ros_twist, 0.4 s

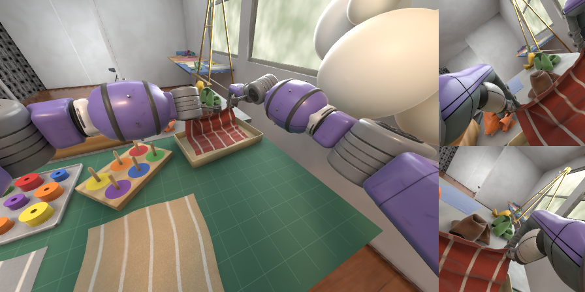R 835 -49 115, 46 17 -87, 81 30 49, 0, tips 15 47 123, 22 54 127, 3 46 125, -13 47 122. L 739 116 114, 48 14 -87, -83 -24 -50, 0, tips 12 -48 124, 21 -51 126, 1 -52 128, -13 -47 122. Base. Head 0 37. Camera 220 0 361, 80 0 -60, 0 -100 0

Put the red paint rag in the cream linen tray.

right_twist: {linear: {x: -0.050, y: -0.033, z: -0.003}, angular: {x: -0.04, y: 0.08, z: 0.05}}
right_gripper: {position: 0.000}
right_thumb: {thumb_x: 0.000, thumb_y: 0.000, thumb_z: 0.000}
right_index: {index_x: 0.000, index_y: 0.000, index_z: 0.000}
right_middle: {middle_x: 0.000, middle_y: 0.000, middle_z: 0.000}
right_ring: {ring_x: 0.000, ring_y: 0.000, ring_z: 0.000}
left_twist: {linear: {x: -0.049, y: -0.035, z: -0.003}, angular: {x: -0.03, y: 0.07, z: 0.05}}
left_gripper: {position: 0.000}
left_thumb: {thumb_x: 0.000, thumb_y: 0.000, thumb_z: 0.000}
left_index: {index_x: 0.000, index_y: 0.000, index_z: 0.000}
left_middle: {middle_x: 0.000, middle_y: 0.000, middle_z: 0.000}
left_ring: {ring_x: 0.000, ring_y: 0.000, ring_z: 0.000}
cmd_vel: {linear: {x: 0.000, y: 0.000}, angular: {z: 0.000}}
head: {pan: 0.00, tilt: 0.00}
